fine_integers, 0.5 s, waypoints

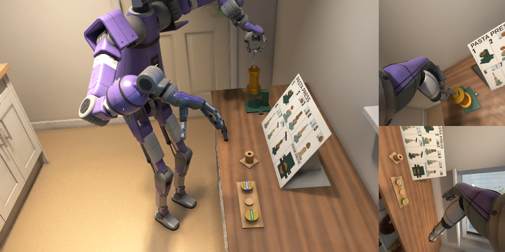R 538 -369 369, 57 -40 -72, 57 82 0, 96, tips 15 -12 123, 21 106 124, 4 106 125, -13 107 122. L 401 298 330, 0 0 -100, -77 -64 0, 31, tips 15 -23 124, 24 -69 125, 6 -70 125, -10 -40 66. Base. Camera 1013 -1019 1014, -49 62 -61, 82 56 -9
53773,-36905,36895,7160,22866,-2903,9600,1499,-1205,12306,2111,10565,12424,395,10633,12532,-1255,10669,12163,40065,29752,32967,28451,-13290,29,3148,1516,-2311,12440,2368,-6945,12540,644,-6972,12512,-985,-4044,6606,0,0,0

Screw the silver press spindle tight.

53708,-36896,37108,7161,22831,-2895,9600,1492,-1200,12307,2112,10562,12425,393,10631,12533,-1256,10666,12164,39978,29783,32943,28351,-13531,-8,2126,1516,-2811,12440,2368,-6445,12540,644,-6472,12512,-983,-4044,6617,-2,-1,-1
